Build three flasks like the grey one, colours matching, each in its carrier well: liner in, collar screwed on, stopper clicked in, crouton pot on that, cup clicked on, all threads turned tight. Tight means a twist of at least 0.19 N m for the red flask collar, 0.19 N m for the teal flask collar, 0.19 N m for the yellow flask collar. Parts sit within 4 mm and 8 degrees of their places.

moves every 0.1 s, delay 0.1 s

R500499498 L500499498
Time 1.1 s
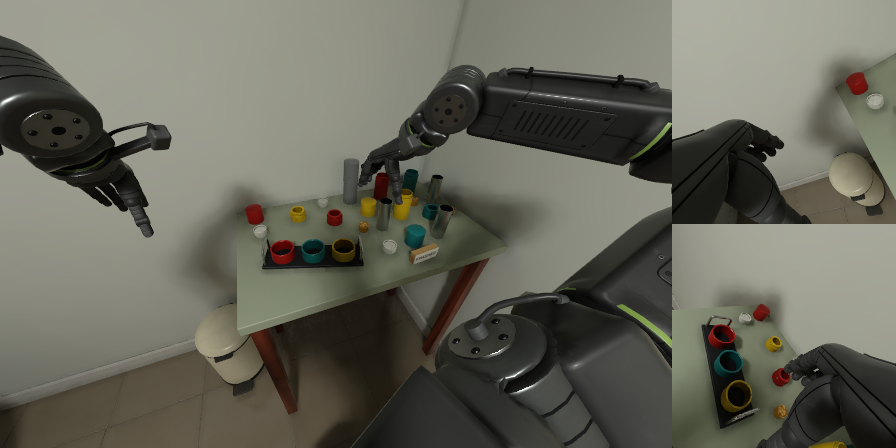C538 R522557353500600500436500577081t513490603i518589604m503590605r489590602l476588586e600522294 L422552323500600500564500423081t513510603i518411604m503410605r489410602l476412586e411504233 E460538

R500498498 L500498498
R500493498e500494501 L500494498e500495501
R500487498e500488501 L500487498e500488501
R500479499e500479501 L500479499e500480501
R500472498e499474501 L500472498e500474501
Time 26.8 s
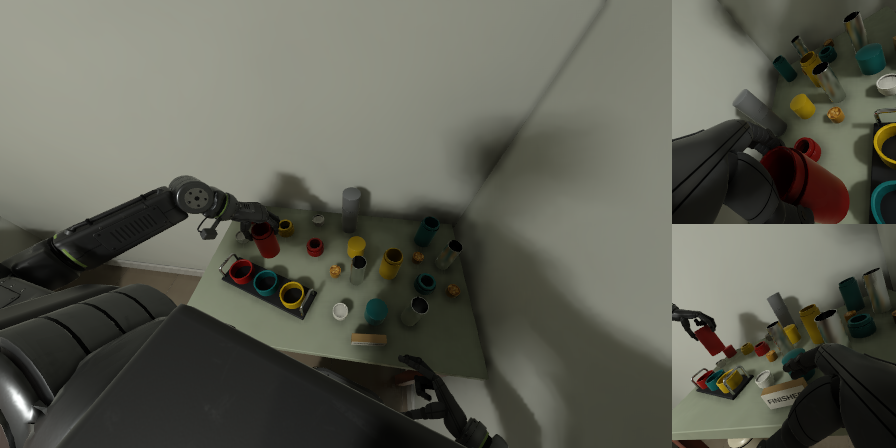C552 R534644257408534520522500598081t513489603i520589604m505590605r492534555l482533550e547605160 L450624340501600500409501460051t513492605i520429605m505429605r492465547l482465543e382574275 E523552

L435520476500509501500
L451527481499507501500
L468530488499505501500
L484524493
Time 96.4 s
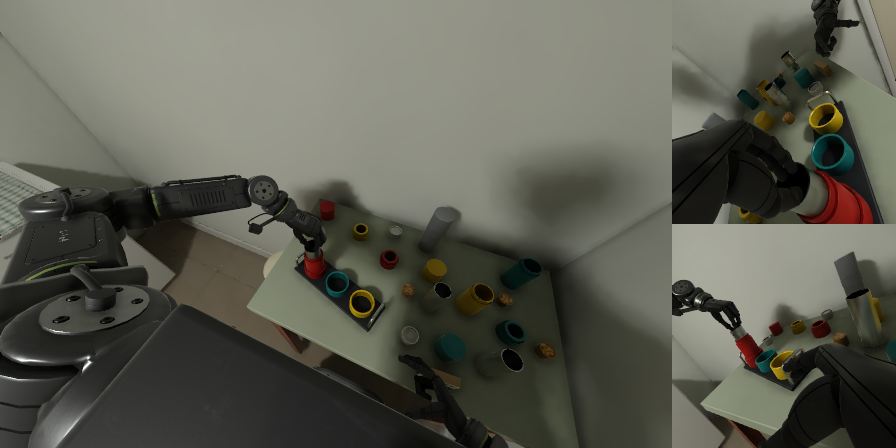C552 R534644257408534520522500598081t513489603i520589604m505590605r492534555l482533550e547605160 L483631335508600498403508524010t512472604i520449605m505449605r491466555l482467550e398569307 E523552

L499526499
L498528499t501506502i500498501m500496502
L500521501t500503501
L499517499
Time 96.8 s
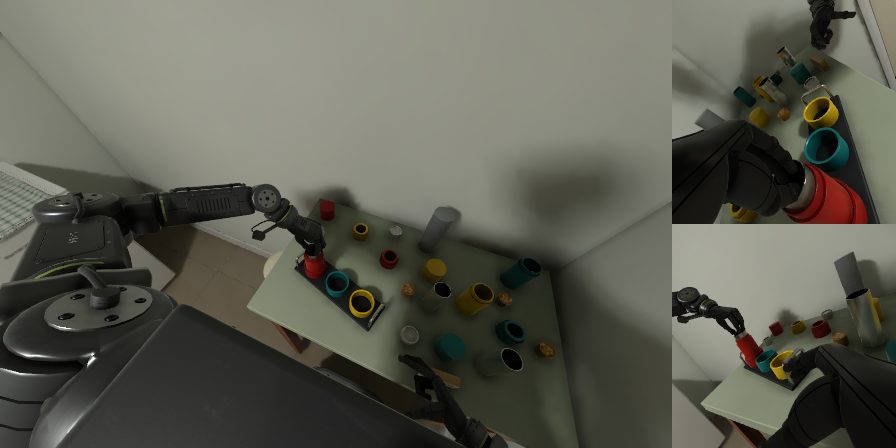C552 R534644257408534521522500598081t513489603i520589604m505590605r492534555l482533550e547605160 L483637336508600498403509524006t512468603i520449605m505451604r491466555l482467550e399572307 E523552

Lt501507502m500495503
Lt501508502
Lt501508502i501496501m500493504
Lt501509502m500492505
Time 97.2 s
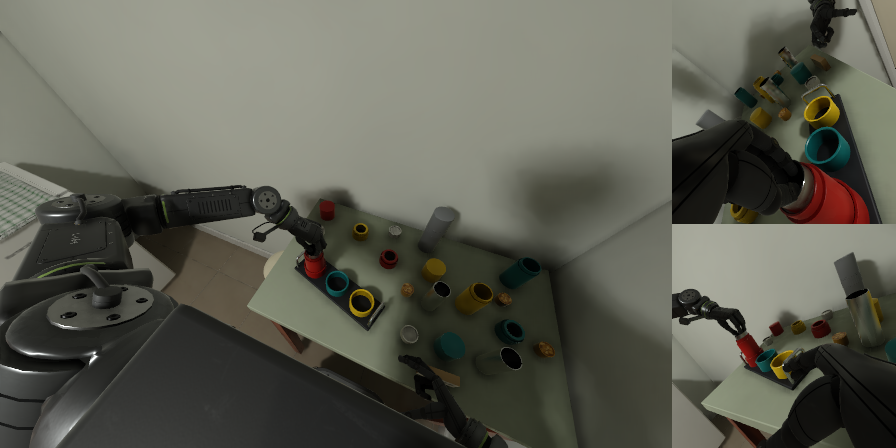C551 R534644257408534521522500598081t513489603i520589604m505590605r492534555l482533550e547605161 L483638336510599499404510524005t512469604i519451605m505453603r491466555l482467550e399573308 E523552

Li502495501m500491505
Lt502510502
Lt502511502i502494501m500490506
L498513501t501503501i501499501m500495504
L498507501t501496499i500501500m500498502
L498500501t503480492i499509497m500506498r500500498l500500498
L498493501t505468482i497516493m499513493
L499485500t504472483i497515493r500500497l501500498
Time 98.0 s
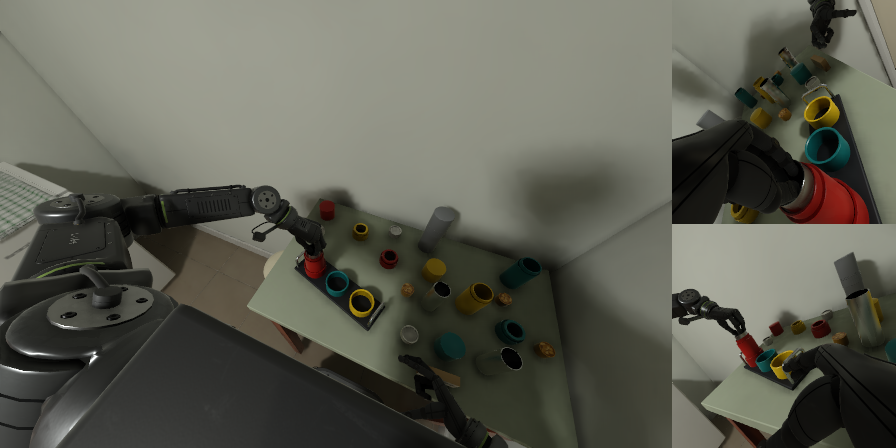C552 R534644257408534521522500598081t513489603i520589604m505590605r492534555l482533550e547605161 L483637336510599499404510524000t513464602i519453604m505452604r491466555l482467550e399572308 E523552

L500472500501500504500t504480488i498513494m499510495l501500498
L501465498502500505500t503485492i499512495m500507497r500500498
L501467498502500507500t500513505i502498501m502495504r500500503l500500502
L501474499502500507500i500496502r500499503
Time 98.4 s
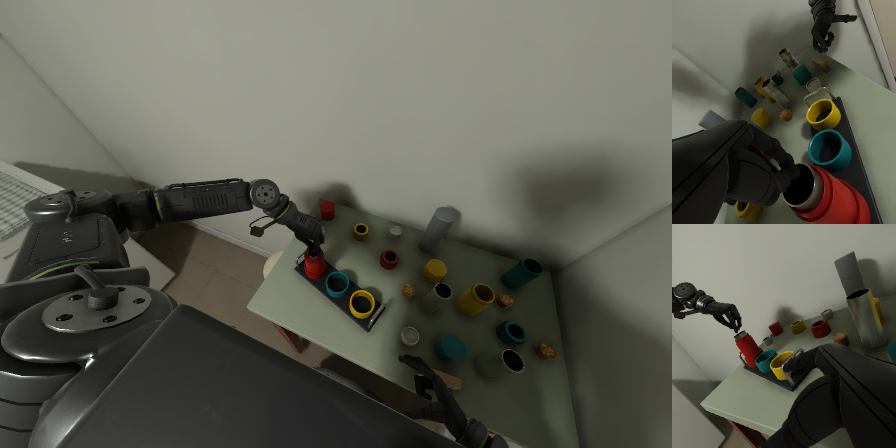C552 R534644256408534520522500598081t513489603i520589604m505590605r492534555l482533550e547605159 L483632335506600499403506524000t513451597i520457603m503461600r492466552l483467547e398570306 E523552

L501484500t500517507
Li500498501m501493503r500500501l500500501
hold
Lt498515505i500498501
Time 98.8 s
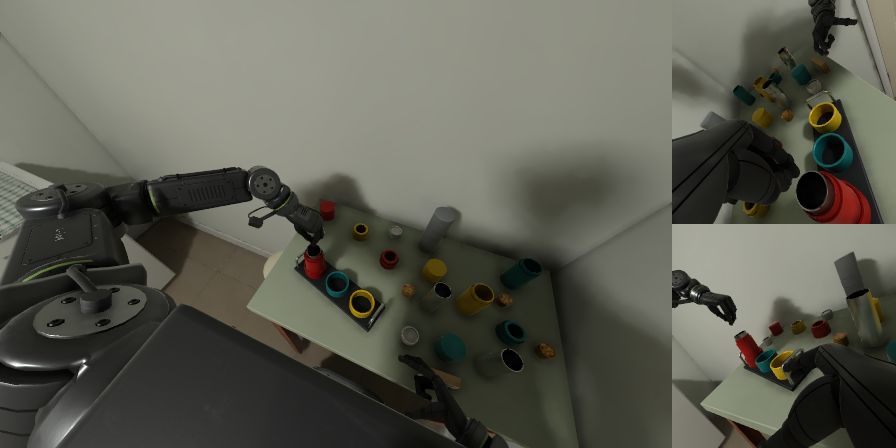C552 R534644257408534520522500598081t513489603i520589604m505590605r492534555l482533550e547605160 L483625335500600500403500525000t514454599i520454605m505459602r492466555l482467550e398568307 E523552

hold
Lt498515504i500498501 B498503504
Lm500493504 B491512518
B481523536
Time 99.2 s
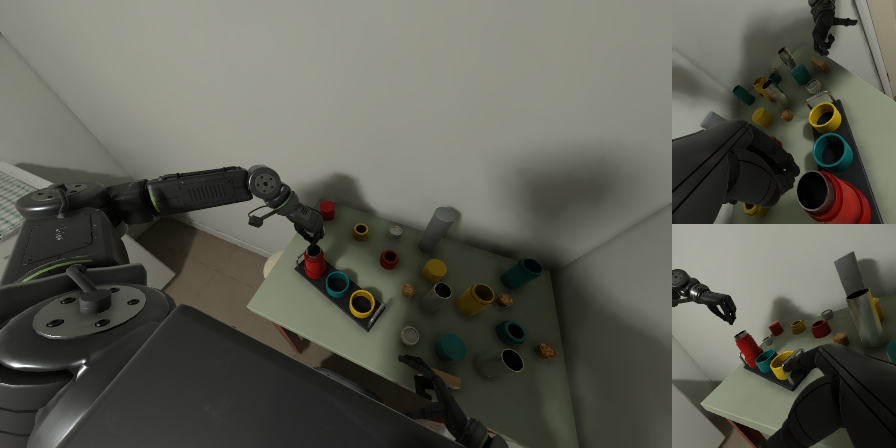C552 R534644257408534520522500598081t513489603i520589604m505590605r492534555l482533550e547605160 L483625335500600500403500525000t514461601i521452606m505457603r492466555l482467550e398568308 E523552

B473532549
Lt500501501 B473533549
B479526538
B490512519
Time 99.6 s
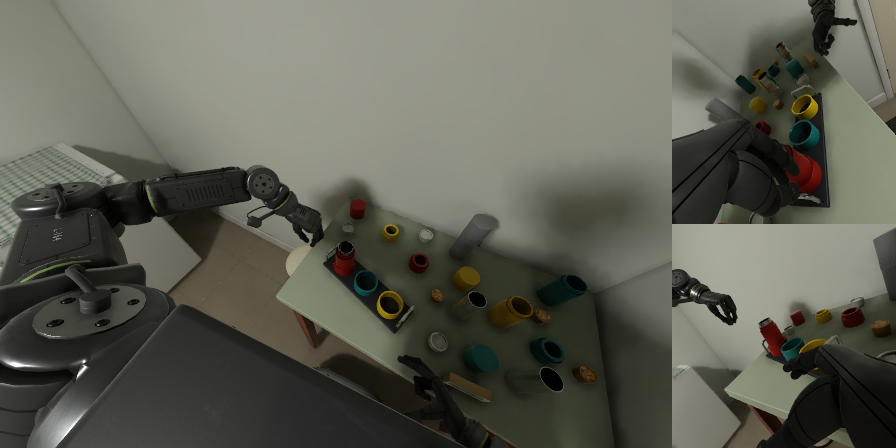C552 R533644256408534520522500598081t513489603i520589604m505590605r492534555l482533550e544604159 L482625335500600500403500524004t512469603i521452606m505453606r492466555l482467550e393567304 E523552

Lt501499500i499501499m501500499
Lt501499500
R506501502
hold
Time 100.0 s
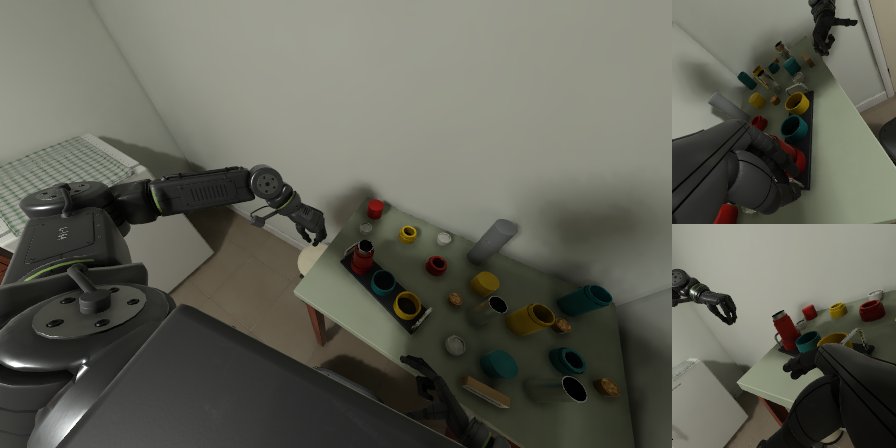C552 R535644256408534521522500598081t513489603i520589604m505590605r492534555l482533550e547605160 L484625335500600500403500525004t512469604i520453605m505453605r492466555l482467550e399568308 E523552

hold
hold
hold
hold
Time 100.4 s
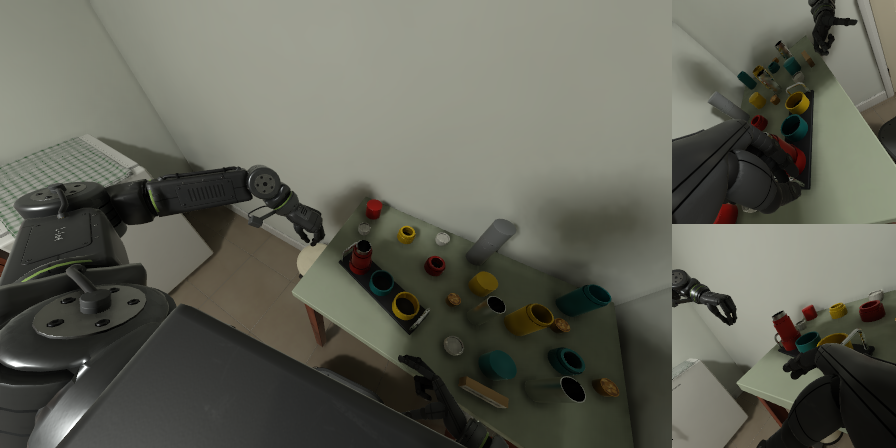C552 R535644256408534520522500598081t513489603i520589604m505590605r492534555l482533550e547605160 L483625335500600500403500525003t513469604i520453605m506453605r492466555l482467550e399568307 E523552

hold
hold
hold
hold
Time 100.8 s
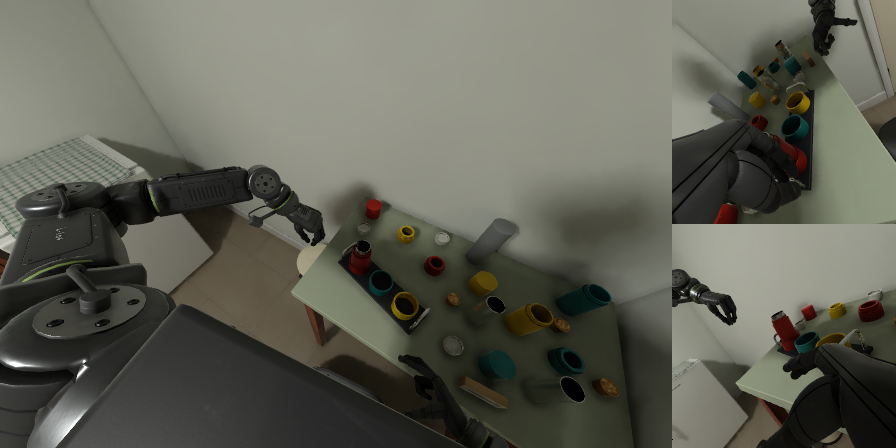C552 R534644256408534520522500598081t513489603i520589604m505590605r492534555l482533550e546605160 L483625335500600500403500525003t513469604i520453605m506453605r492466555l482467550e398568307 E523552

L509497499500498500500t500499500m500501500
L520495500500496500500t500497499i500501499
L538496500500492500500t500506501i501493501m500493501
L553500500500489500500t500523502i501477502m500476502
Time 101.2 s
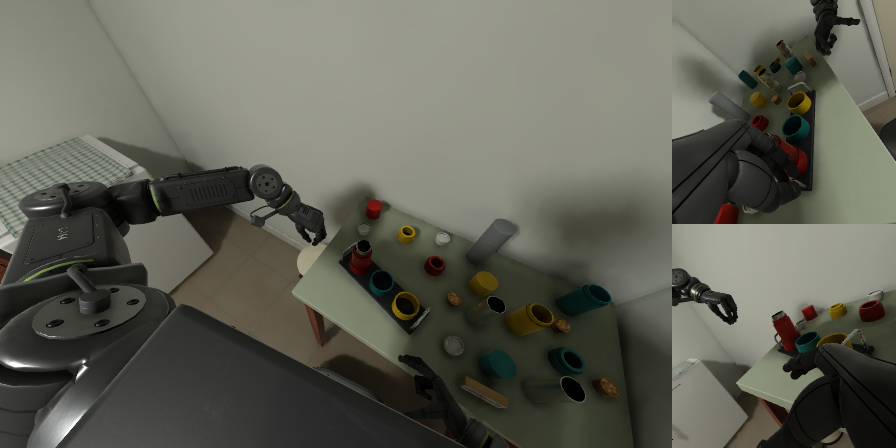C552 R534644257408534520522500598081t513489603i520589604m505590605r492534555l482533550e547605160 L485625336500600500403500523002t513468604i519453605m506453605r492466555l482467550e399568308 E523552

L565504500500486500500t500534501i500468501m500472501
L571506501501485500500t500529499i499473499m500473499
L573508501501484500500
L574509500501484500500t500507499i500494499
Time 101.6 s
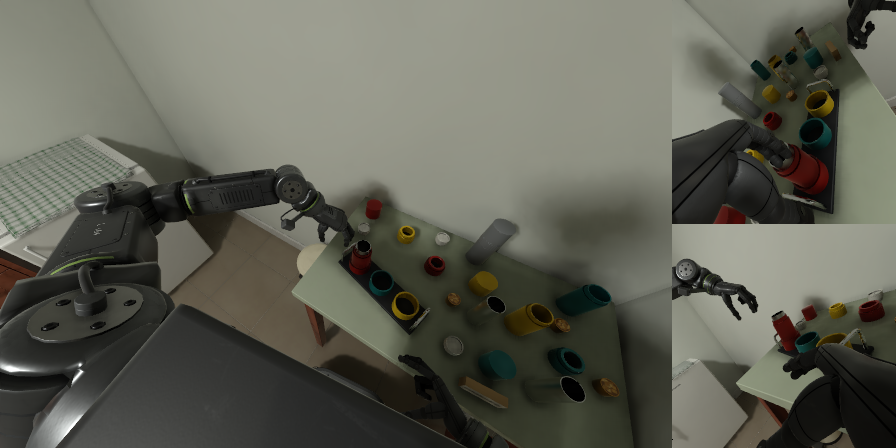C552 R534644257408534520522500598081t513489603i520589604m505590605r492534555l482533550e547605160 L501625336500600500401500511059t513497606i520424606m506426607r492466555l482467550e410574316 E523552

L574510500501483499500
L575510500501483499500e564521517
L575510500501483499500
L575510500501484499500
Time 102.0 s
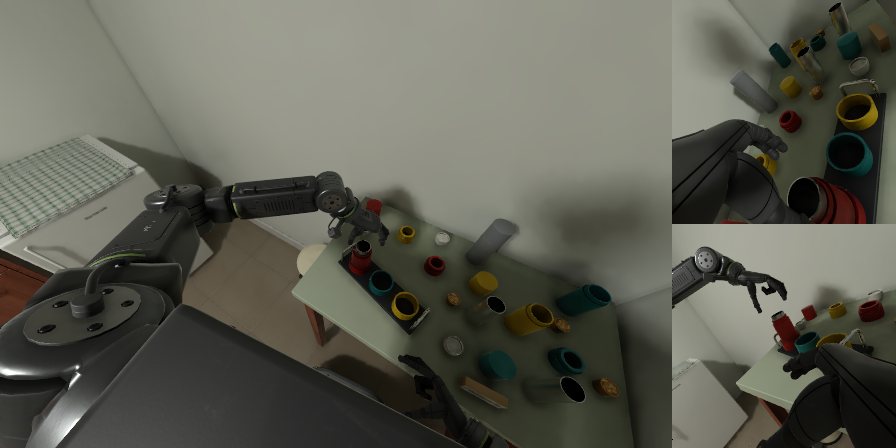C552 R534644256408534520522500598081t513489603i520589604m505590605r492534555l482533550e547605160 L523629336499600500400499494073t513504605i520418605m506418605r492466555l482467550e428582322 E523552

L574510500501484499500
L574511500501484500500
L573512500501483500500
L573514500501483500500
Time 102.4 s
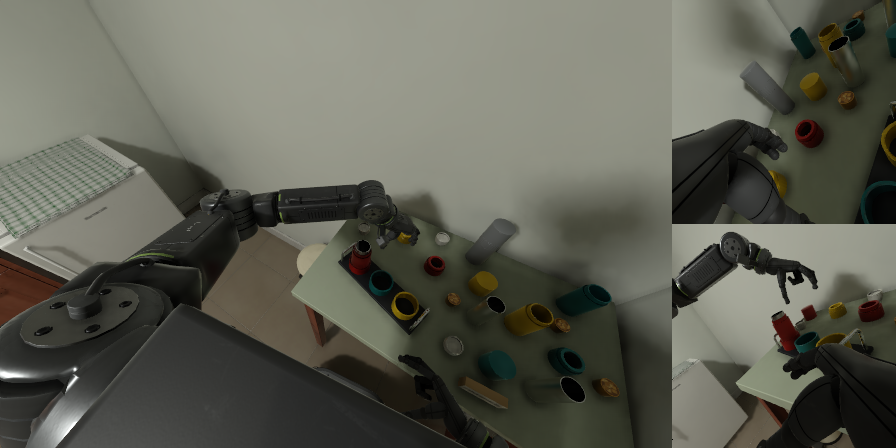C552 R534644256408534520522500598081t513489603i520589604m505590605r492534555l482533550e547605160 L546632337500600499403499477073t513504605i520418605m506418605r492466555l482467550e449587324 E523552

L571519500501484499500
L567526500501485499500
L559536499501487499500
L547544499501489500500e559503472
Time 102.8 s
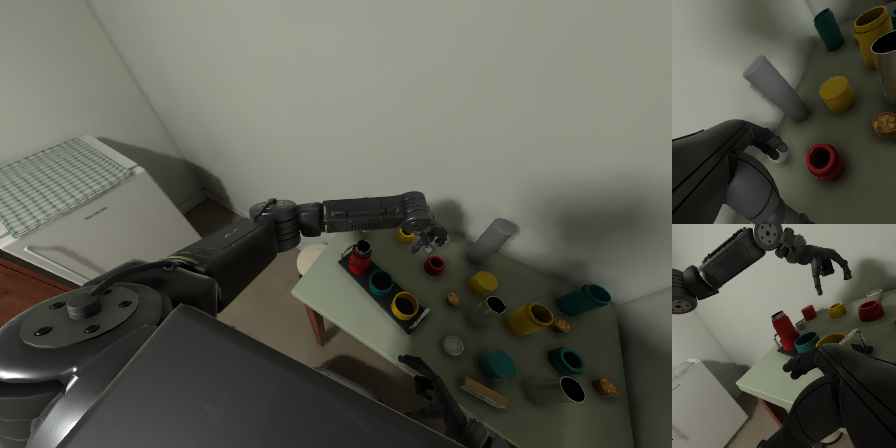C552 R534644256408534520522500598081t513489603i520589604m505590605r492534555l482533550e546605160 L567637337500600499408499461073t513504605i520418605m506418605r492466555l482467550e472590320 E523552

L531544499e544499478
L517538500e529497486
L506525501501498499500e515498493
hold
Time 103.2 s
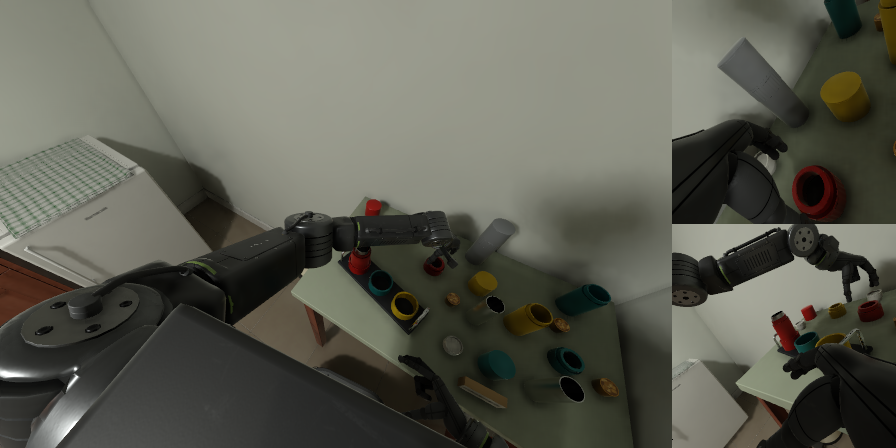C552 R534644256408534521522500598081t513489603i520589604m505590605r492534555l482533550e546605160 L580650337499600499412499453073t513504605i520418605m506418605r492466555l482467550e487591313 E523552

hold
hold
L499500499
hold
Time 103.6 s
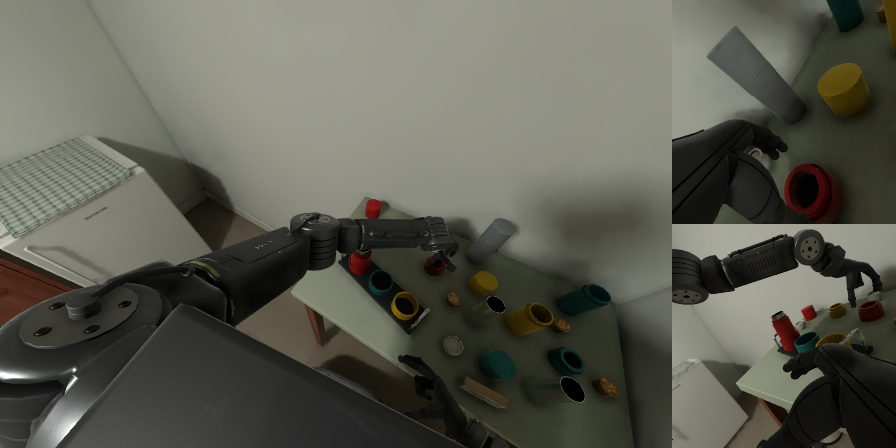C552 R534644256408534520522500598081t513489603i520589604m505590605r492534555l482533550e546605160 L580653338500600500412500452073t513504605i520418605m506418605r492466555l482467550e489591312 E523552

hold
hold
L498500500
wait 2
L498506500
L498512500
L498519500
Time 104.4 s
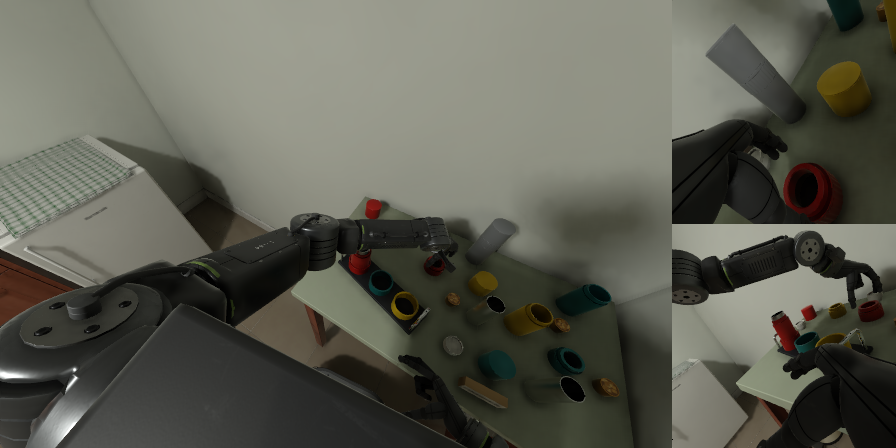C552 R534644256408534520522500598081t513489603i520589604m505590605r492534555l482533550e546605160 L580654338500600500412500452073t513504605i520418605m506418605r492466555l482467550e489591312 E523552

L499523500t500497500i500503500m500503500
L499523500t500495500i500505500m500505500
L499520500
L499514499t500496500i500504500m500505500
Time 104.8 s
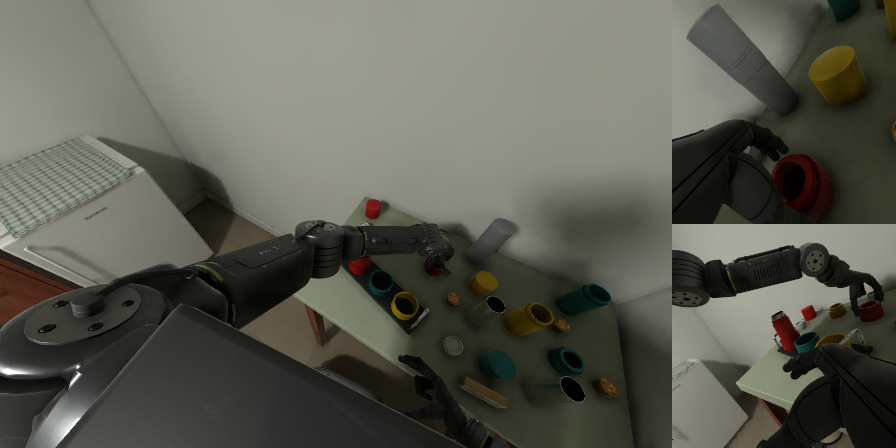C552 R534644256408534520522500598081t513489603i520589604m505590605r492534555l482533550e546605160 L580661338500600500412500452066t513500605i520422605m506422605r492466555l482467550e491593309 E523552

Lt500496500i500505500m500505500
Lt500496500m500505500
Lt500496500i500504500m500505500
Lt500496500i500505500m500505500
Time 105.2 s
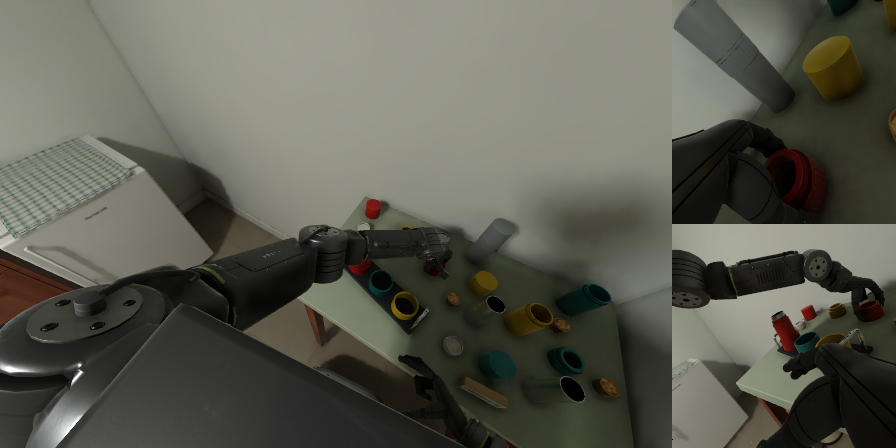C552 R534644256408534520522500598081t513489603i520589604m505590605r492534555l482533550e546605160 L580664338500600500412500452057t513496605i520426605m506426605r492466555l482467550e492594307 E523552

Lt500501500m499500500
Lt500494500i500502500m500502500
Lt501482499i499506500m500507499r500500498l500500498
Lt502472496i499511499m500512497
Lt502472496i499513499m500513497r500500497l501500498
R499499501t500503501i500495501m500497500 L499497500t501471495i499515498m500515497l501499498
R499499512500502500500t500505501m500495500 L498488500r500500498
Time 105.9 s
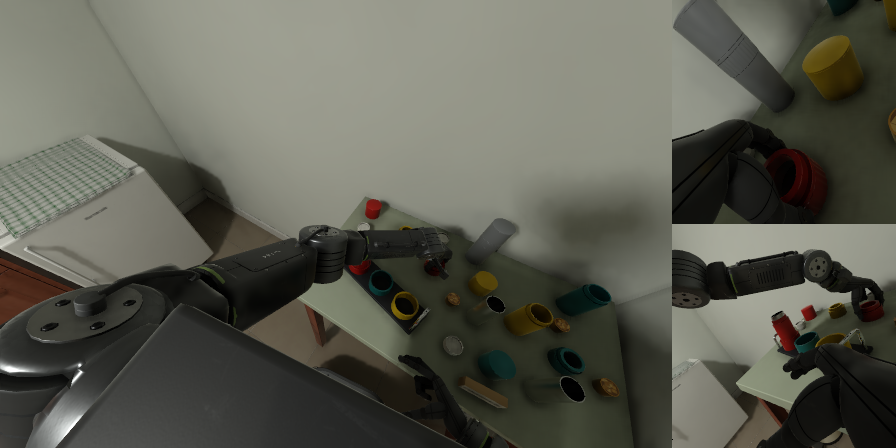C552 R534644256408534520522500598081t513489603i520589604m505590605r492534555l482533550e546605160 L580664338500600500412500452052t513493605i520428605m505429605r492466553l482467548e492594307 E523552

R499498525500504500500m500495500 L498475500r500500498l500500498
R498498545500507500500t500504501i500497500 L498458500t502471495r500500498l500500498e484484523
R498497560500509500500t500501500i500499500e510529534 L496443500e481477528
R498496571500511499500m500499500e513532542 L490434499500498500500t503471495r500500498l500500498e476470533
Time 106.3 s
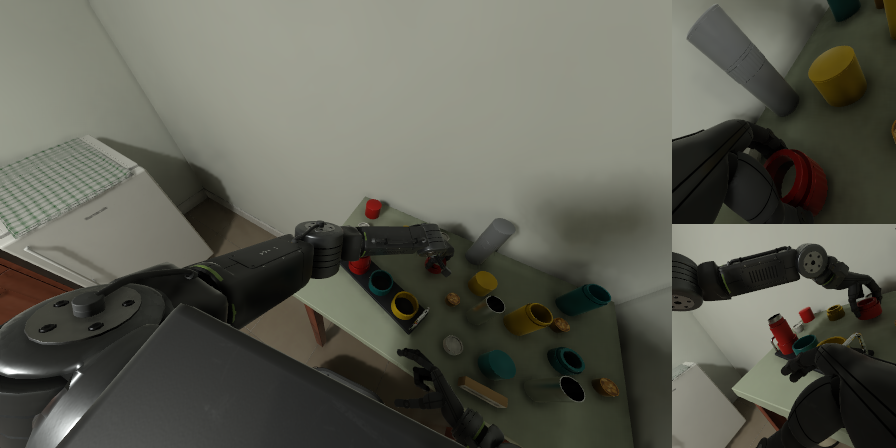C552 R534644263409534523525500597077t513494604i520583605m505584605r492534555l482533550e546608163 L580658338500600500412500452052t512494605i521429605m505429605r492466551l482467546e490592310 E523552

R498495576500512499500i500501500e518532547 L483430499500496500500e472469533
R498495578500513499500e518531552 L472432499500492500500
R498494579500513500500e514529556 L461436499500489500500r500499499l500499499
R498494579500513500500e512526560 L449445499500486500500
